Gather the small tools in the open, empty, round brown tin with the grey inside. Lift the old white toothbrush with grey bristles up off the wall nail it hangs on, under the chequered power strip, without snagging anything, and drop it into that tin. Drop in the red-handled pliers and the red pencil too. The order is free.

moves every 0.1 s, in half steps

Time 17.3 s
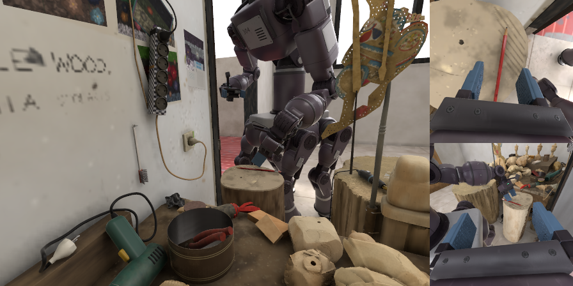C515 R527516554524507403403490476094e568487664 L536576453449583521538500592049e621514500

L496536502
L499524502
L501512498
L500504500
hold
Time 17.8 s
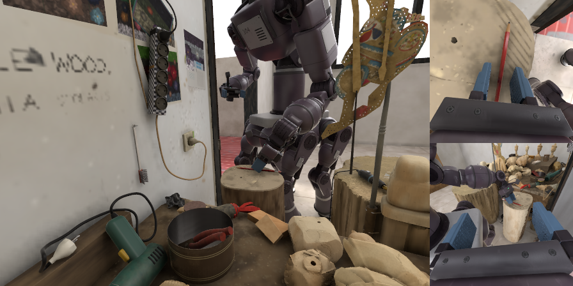C515 R527516554524507403403490476094e568487664 L536582453449583521538500592034e620514500

hold
L500500500500500500466
hold
hold
hold
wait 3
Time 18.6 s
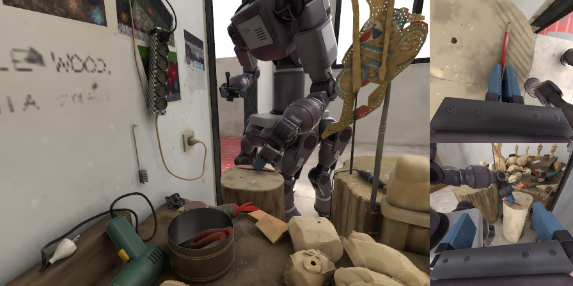C515 R527516554524507403403490476094e568487664 L536582453449583521538500592006e620514500

hold
L499486497
L499462494
L496436488
L492414480498502499500
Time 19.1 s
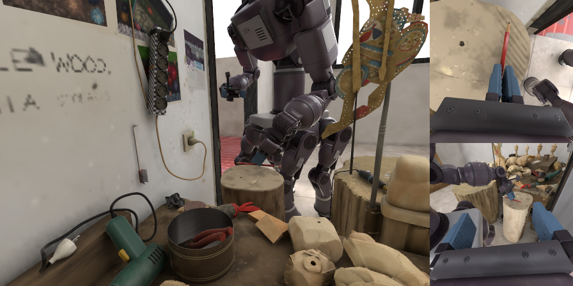C515 R527516554524507403403490476094e568487664 L535574452449583521538500592006e621514500

L486404467495504497500
L480406451492504495500
L475422433487504491500
L468440417482506488500
L464458405478508486500
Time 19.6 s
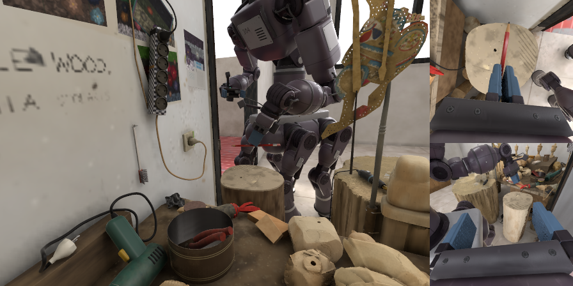C515 R527516554524507403403490476094e568487664 L530553439454588515541506591006e618517485

L463476397477510485500
L462488394474510485500
L462492394474508485500
L459492394475508484500
L460494393473510482500
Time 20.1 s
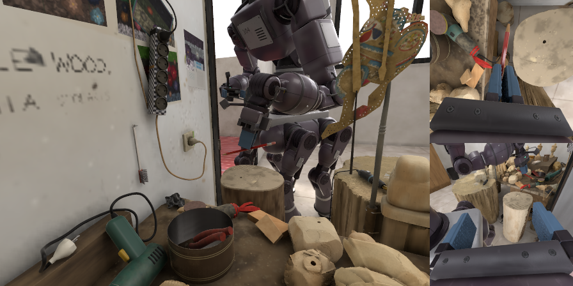C515 R527516554524507403403490476094e568487664 L518547408469595496552521583006e604517459

L462494394472510484500e453480412
L462494394474510485500e452476416
L459496394475508486500e447474424
L459498394477508485500
L461502395478508486500
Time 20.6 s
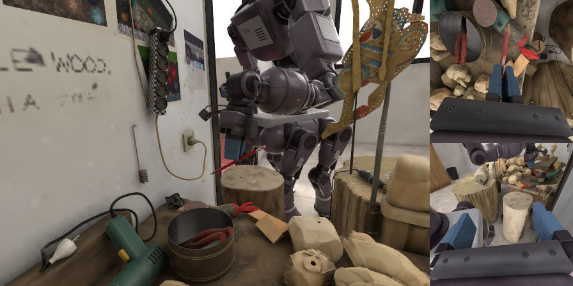C515 R527516554524507403403490476094e568487664 L507546379482595475562531572006e589511437

L461504395479508489500
L463506404481508490500
L468506417484506492500
L475506436488504492500
L482506455492504495500
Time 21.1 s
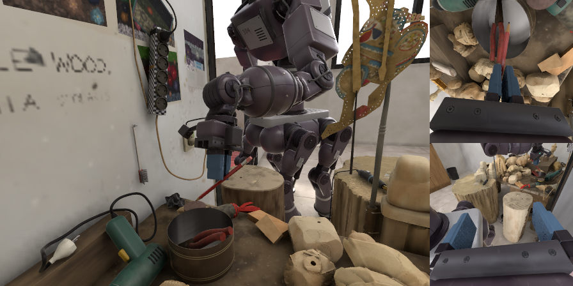C515 R527516554524507403403490476094e568487664 L498547354490591460569535563006e573502425

L488504475494502498500
L497502491
hold
hold
hold
